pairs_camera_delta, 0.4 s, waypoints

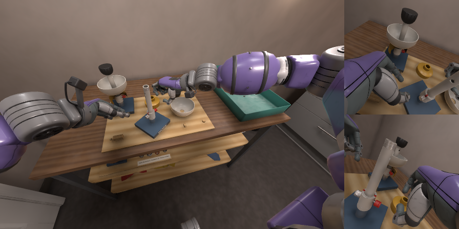R -53 -71 515, -40 56 72, -75 -65 9, 16, tips 17 25 106, 17 69 108, 6 44 74, -10 40 66. L -178 -7 420, 64 21 74, 64 37 -67, 16, tips 15 -25 124, 15 -69 126, 7 -44 74, -10 -40 66. Base. Head -24 47. Camera 448, 0 -68 -73

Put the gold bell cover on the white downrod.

R: position x=+0 y=+0 z=+0 grip=+37 thumb thumb_x=+0 thumb_y=-25 thumb_z=+18 index index_x=+1 index_y=+30 index_z=+17 middle middle_x=-2 middle_y=+27 middle_z=+44 ring ring_x=+0 ring_y=+0 ring_z=+0 | L: position x=+1 y=+0 z=+0 grip=+1 thumb thumb_x=+0 thumb_y=+0 thumb_z=+0 index index_x=+0 index_y=+0 index_z=+0 middle middle_x=+0 middle_y=+0 middle_z=-1 ring ring_x=+0 ring_y=+0 ring_z=+0
